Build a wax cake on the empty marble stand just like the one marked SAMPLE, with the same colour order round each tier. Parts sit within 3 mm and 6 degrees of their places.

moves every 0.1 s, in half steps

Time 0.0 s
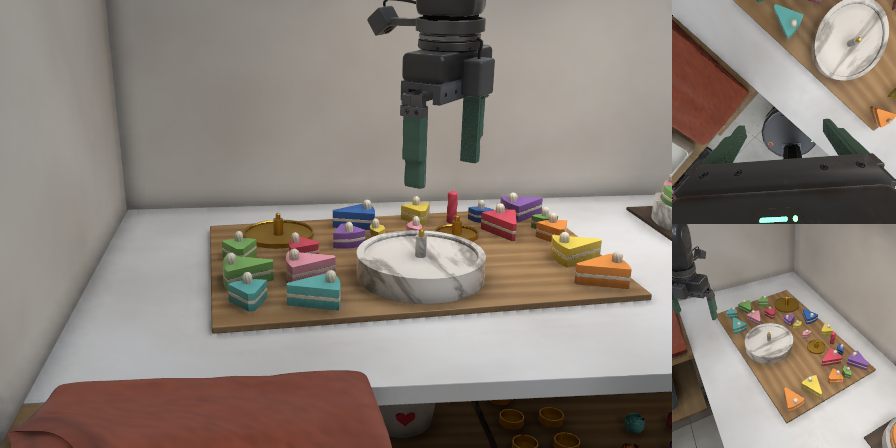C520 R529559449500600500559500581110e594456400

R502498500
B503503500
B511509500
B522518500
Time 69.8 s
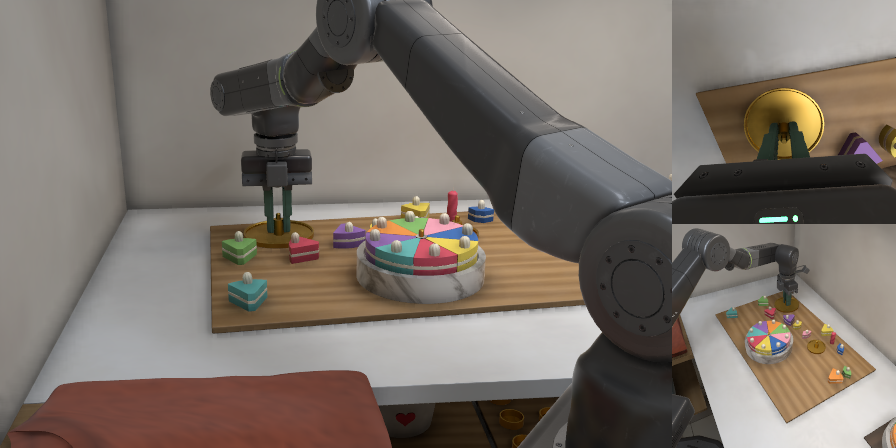C520 R476612546500600500600500509015e511519467

R501456496
R510432491
R526420480
R553428461
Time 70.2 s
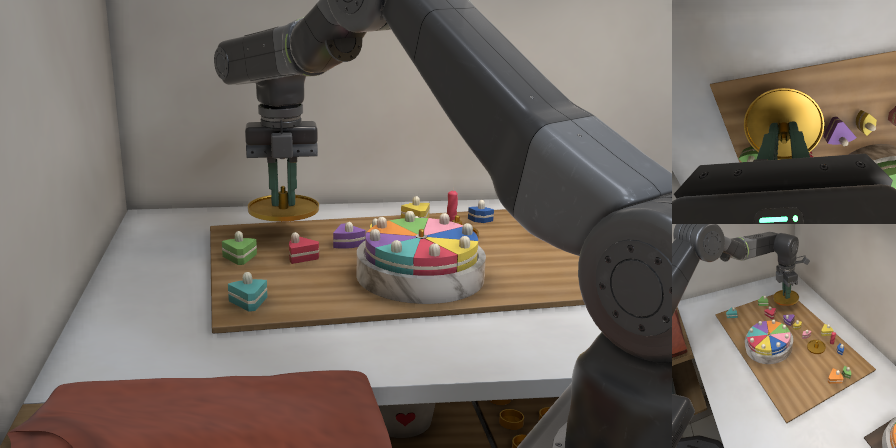C520 R479598544500600500600500509015e514510464

R575446442
R592464429
R599476424
R603482423
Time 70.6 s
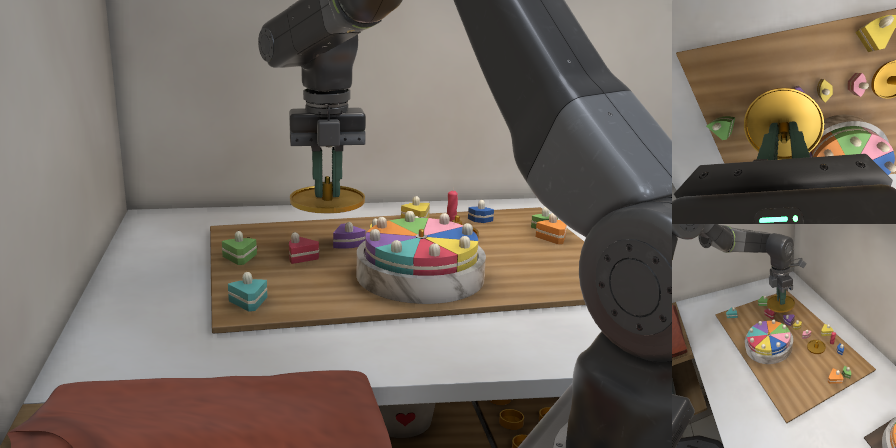C520 R499591529500600500600500509015e525489454

R601482423
R601482421
R599484424
R591490432
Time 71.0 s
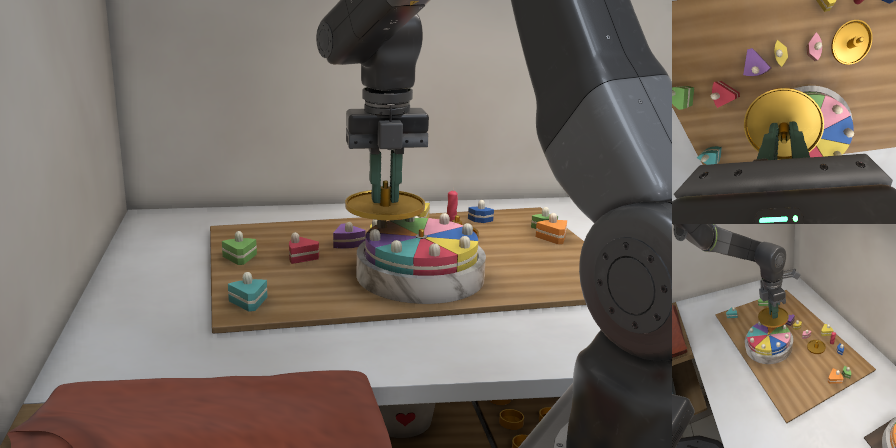C520 R520588513500600500600500509015e537474443

R577496441
R554506459
R533512474
R515510486
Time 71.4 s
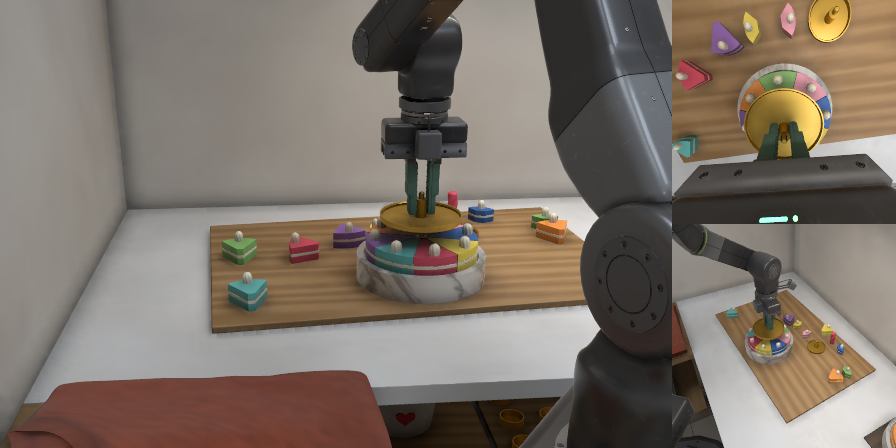C520 R530590505500600500600500509015e543469438

hold
hold
hold
R500508498
R500516500
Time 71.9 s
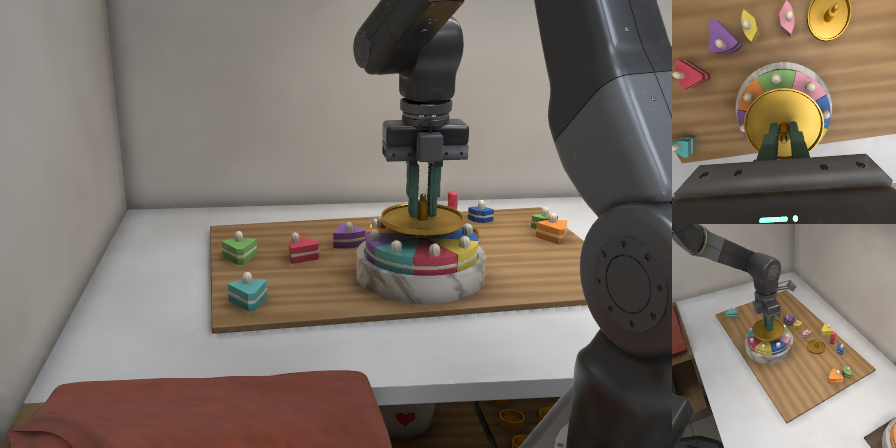C520 R530591505500600500600500509015e543469438

R500518500
R501512498
R501510498
R501508498
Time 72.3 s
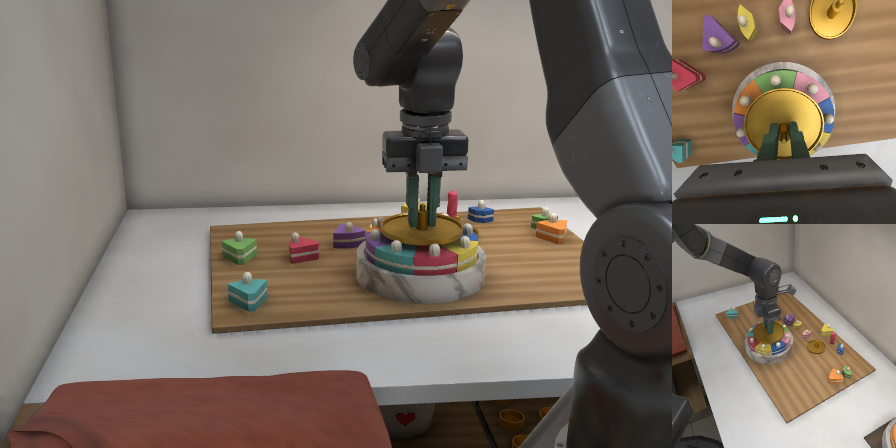C520 R530595505500600500600500509015e542471440

R501508498
R501508498
R500504498
hold
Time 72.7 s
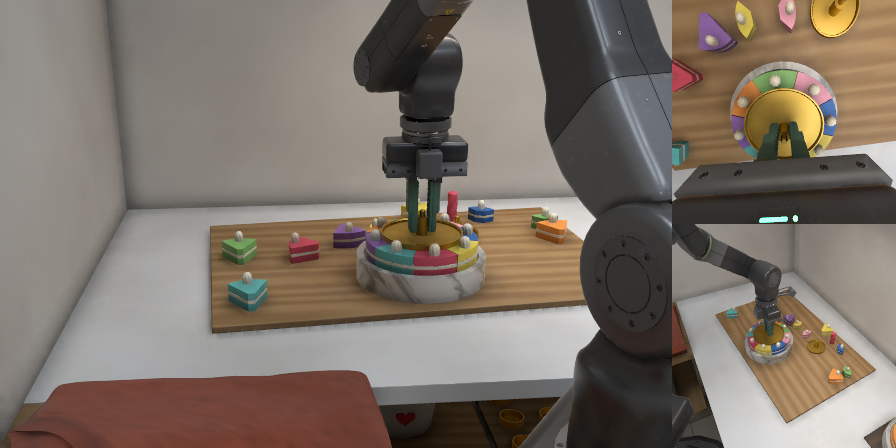C520 R530596505500600500600500509015e542471441

hold
R500500498500500500511
hold
hold
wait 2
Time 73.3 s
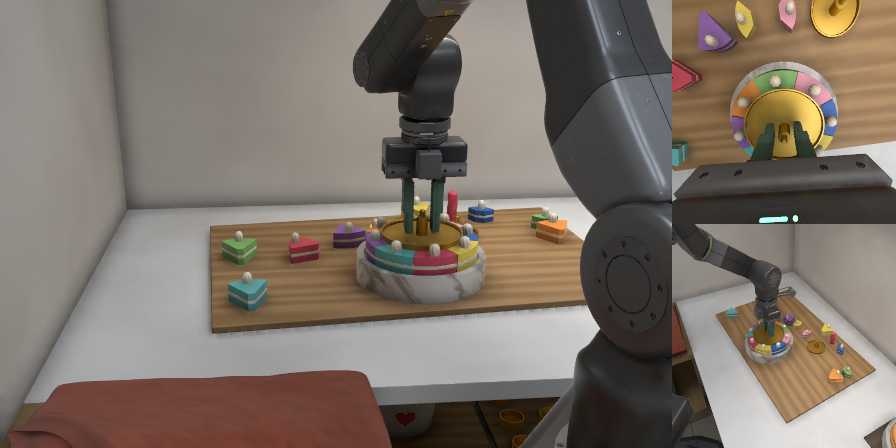C520 R530597505500600500600500509026e542472441

hold
R501488498
R501470498
R504448499
R506428501
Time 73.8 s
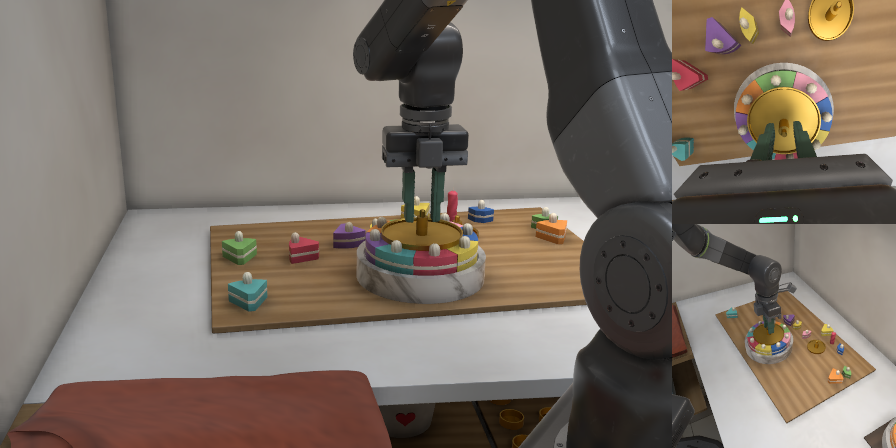C520 R530591505500600500600500509026e543469438

R519428510
R536444524500498500500
R560476539
R581504555500498500500
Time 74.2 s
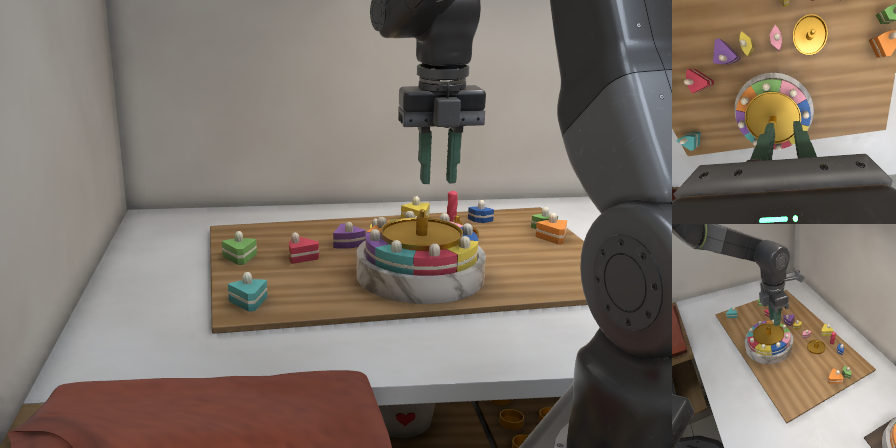C520 R536580509500600500600500510026e549467436

R593522565500496500500
R595530566
R597534566502496500500
R597536566502496500500
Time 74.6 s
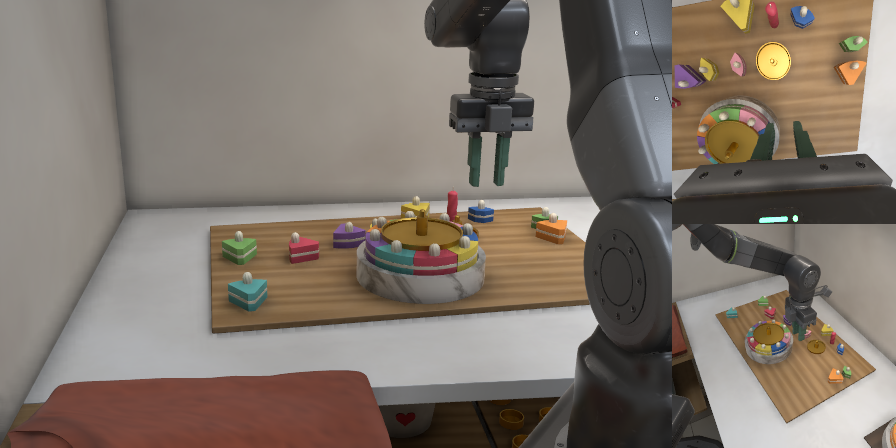C520 R555585523500600499599500512026e556473449

R598534568502496500500
R597534566
R590536561502496500500
R578536554
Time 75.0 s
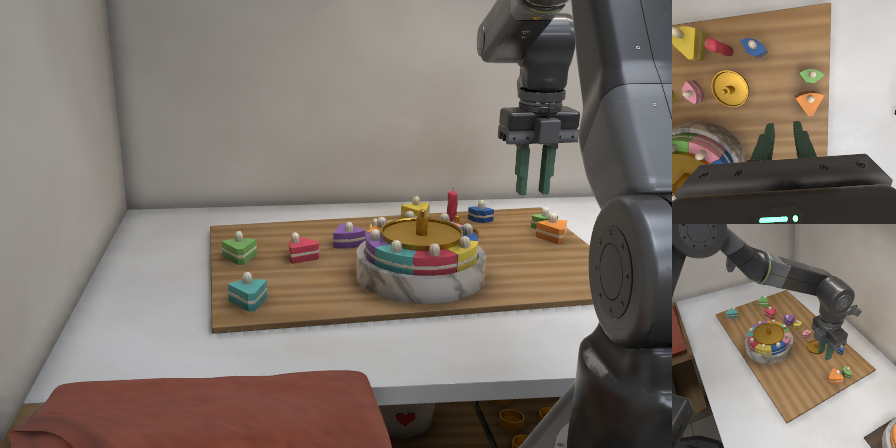C520 R579594538499600500599501515026e565484462

R558534540500498498500
R538530524
R519520512
R507508503
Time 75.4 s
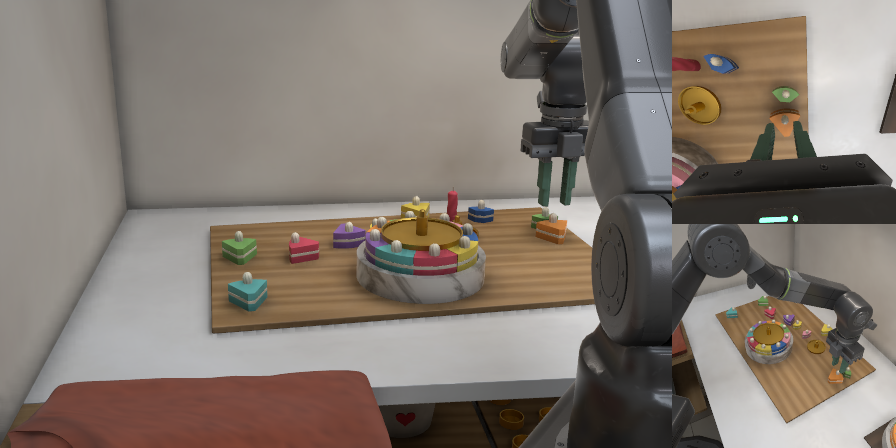C520 R588600545500600499599500516026e570491469

R501500498502500500500
R500498498
hold
hold
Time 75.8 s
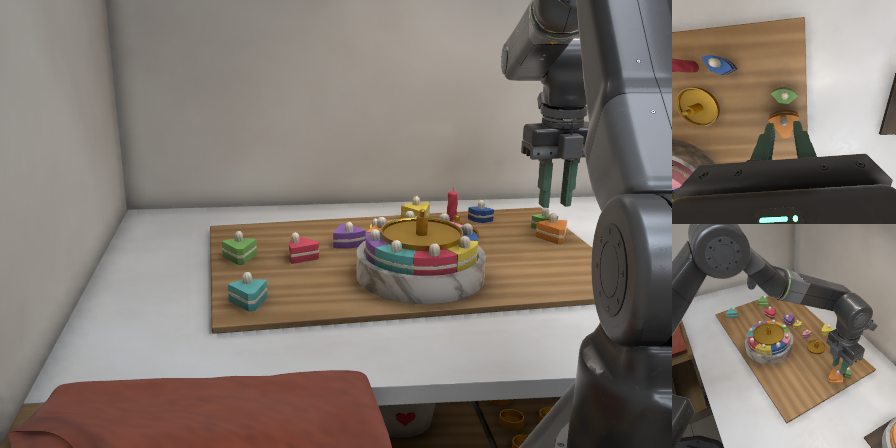C520 R588601545500600500599500516026e570492469

R500512498
R500526498
R500532498
R500526498500498500474
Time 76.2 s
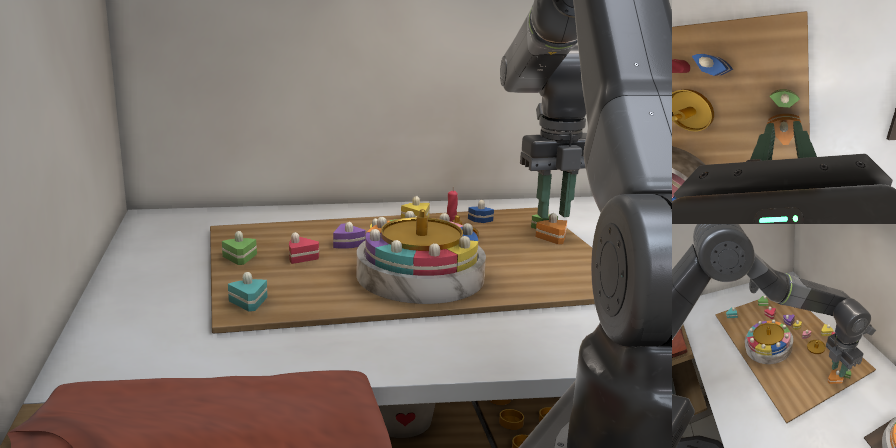C520 R588605545500600500599500516026e570494471

R500514498
hold
R501498498
hold
hold
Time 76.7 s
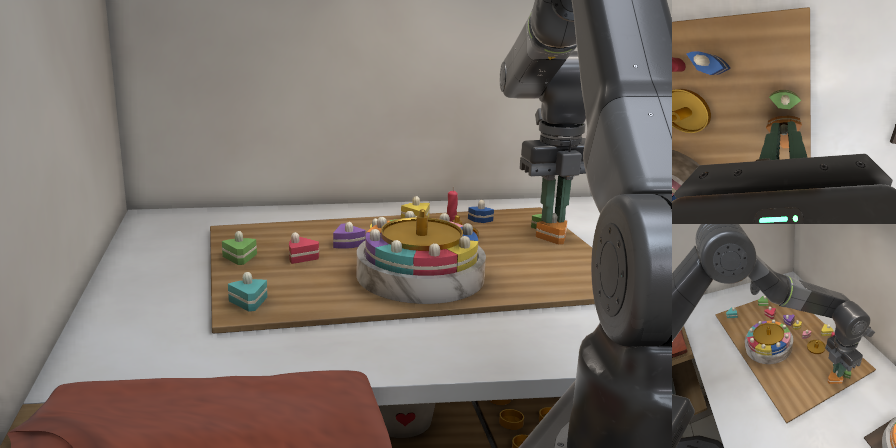C520 R588607545500600500599500517011e570495472

R500496498
R497484495502494500500
R491470490502486500500
R479462478500468500500
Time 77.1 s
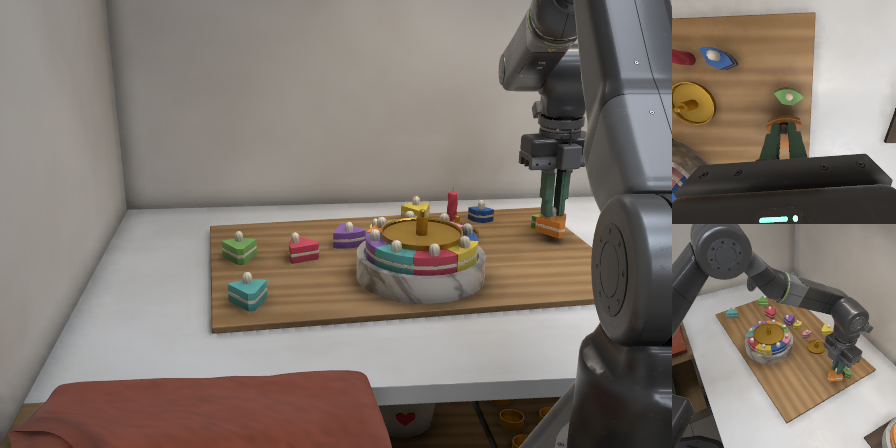C520 R587604544500600501598500521011e569492470

R468464468498450500500
R458468458500432500500
R451470450500420500500
R449470446500414500500
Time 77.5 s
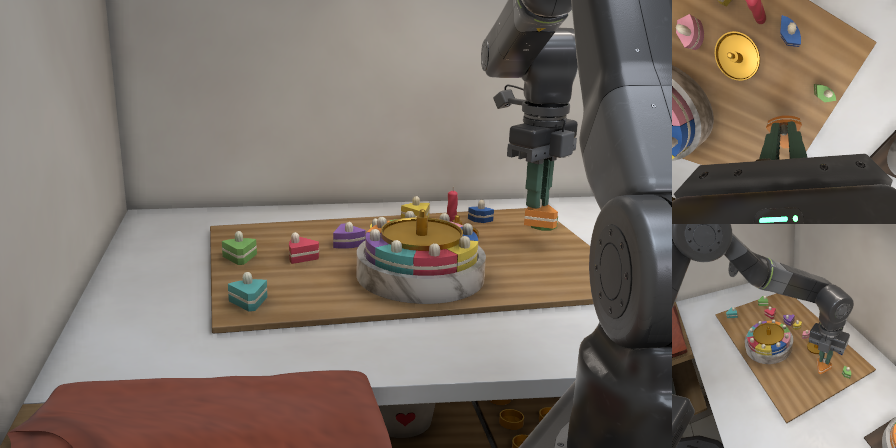C520 R577597535500600500572500569011e565484462

R447472447498414500500
R447472447498414500500
R447472447500412500500
R447472447500412502500
